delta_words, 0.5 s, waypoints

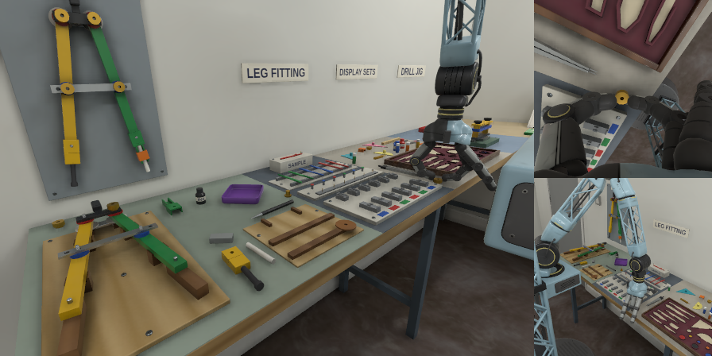R 494 285 762, 0 100 0, 86 0 -51, 16, tips 0 -22 158, 30 120 161, 0 17 159, -30 120 161. Camera 297, -1 33 95, 100 4 0

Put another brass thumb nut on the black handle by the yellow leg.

R left 13 up 52 near 3 tipaway 0 close 15t500506498i500491507m500493498r500487509
